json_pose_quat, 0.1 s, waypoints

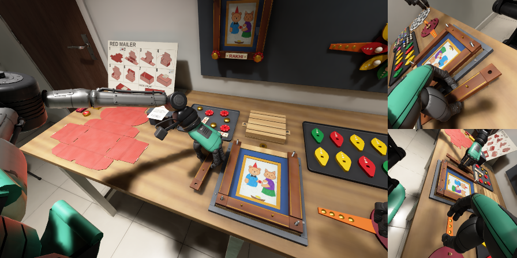R 386 -212 120, 0 0 -100, 17 99 0, 35, tips 15 22 124, 24 72 125, 7 72 125, -10 40 66, -21 39 60. L 436 196 34, 0 0 -100, -2 100 0, 22, tips 15 -28 124, 23 -66 125, 6 -66 125, -9 -41 62, -21 -39 55. Base. Head 30 35. Camera 141 44 481, 62 41 -67, 49 -87 -7
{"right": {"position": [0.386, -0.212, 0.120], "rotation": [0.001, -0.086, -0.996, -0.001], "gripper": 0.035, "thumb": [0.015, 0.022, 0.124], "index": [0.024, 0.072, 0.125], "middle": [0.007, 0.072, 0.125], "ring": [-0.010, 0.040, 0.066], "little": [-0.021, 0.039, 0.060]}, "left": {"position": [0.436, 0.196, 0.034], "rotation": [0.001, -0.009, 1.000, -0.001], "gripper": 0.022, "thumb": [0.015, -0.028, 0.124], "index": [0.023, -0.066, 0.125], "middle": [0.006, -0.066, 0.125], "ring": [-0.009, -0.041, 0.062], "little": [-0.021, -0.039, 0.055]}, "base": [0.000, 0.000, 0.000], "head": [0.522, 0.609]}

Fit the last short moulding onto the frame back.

{"right": {"position": [0.386, -0.213, 0.119], "thumb": [0.015, 0.021, 0.124], "middle": [0.006, 0.071, 0.125]}, "left": {"position": [0.441, 0.188, 0.074], "rotation": [0.001, -0.008, 1.000, -0.001], "gripper": 0.009, "thumb": [0.018, -0.057, 0.114], "index": [0.022, -0.052, 0.121], "middle": [0.005, -0.052, 0.120], "ring": [-0.010, -0.041, 0.059], "little": [-0.020, -0.040, 0.054]}, "head": [0.522, 0.608]}
